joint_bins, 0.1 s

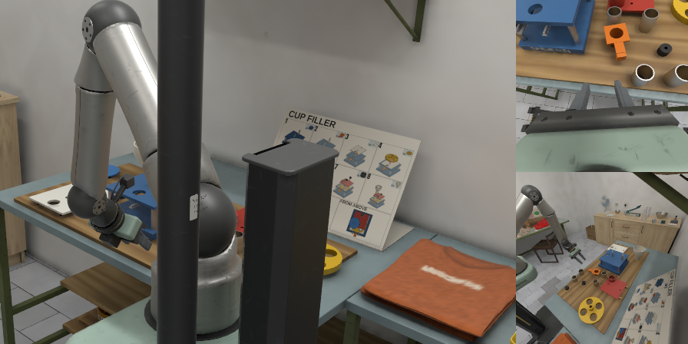R joints 15 45 3 126 -105 44 -13, 450 -233 880, 14 -69 -71, -98 -20 0, 46. Torso joints 594. Base. Camera -619 697 1590, 58 -73 -35, -77 -63 5

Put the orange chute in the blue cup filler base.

128 128 128 128 128 128 128 106 128 128 128 128
